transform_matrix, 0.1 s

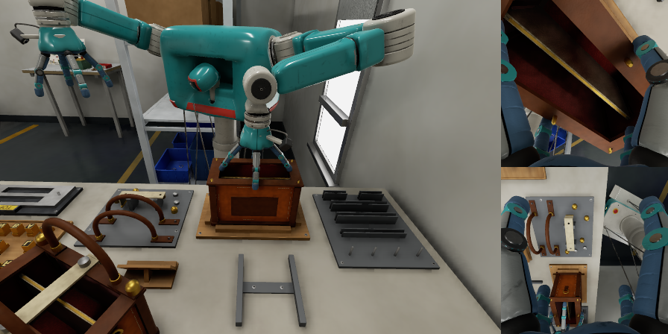R 493 -127 1161, 0 0 -100, -94 35 0, 126, tips 0 -73 123, 72 0 123, 0 72 123, -72 0 123. L 380 305 981, 0 -1 -100, 91 42 -1, 116, tips 0 66 124, 89 0 114, 0 -64 124, -85 0 117. Base. Camera 851 498 1306, -78 -34 -53, -41 91 3
right matrix: -0.348 -0.937 0.003 0.493 -0.937 0.348 0.004 -0.127 -0.005 -0.002 -1.000 1.161; gripper: 0.126; thumb: 0.000 -0.073 0.123; index: 0.072 0.000 0.123; middle: 0.000 0.072 0.123; ring: -0.072 0.000 0.123
left matrix: -0.420 0.908 -0.003 0.380 0.908 0.420 -0.009 0.305 -0.007 -0.006 -1.000 0.981; gripper: 0.116; thumb: 0.000 0.066 0.124; index: 0.089 0.000 0.114; middle: 0.000 -0.064 0.124; ring: -0.085 0.000 0.117
base: 0.000 0.000 0.000

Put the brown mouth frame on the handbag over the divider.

right matrix: -0.348 -0.938 0.004 0.493 -0.938 0.348 0.004 -0.127 -0.005 -0.002 -1.000 1.161
left matrix: -0.419 0.908 0.004 0.380 0.908 0.419 -0.009 0.305 -0.010 0.000 -1.000 0.976; gripper: 0.102; thumb: 0.000 0.045 0.126; index: 0.085 0.000 0.117; middle: 0.000 -0.034 0.125; ring: -0.080 0.000 0.120
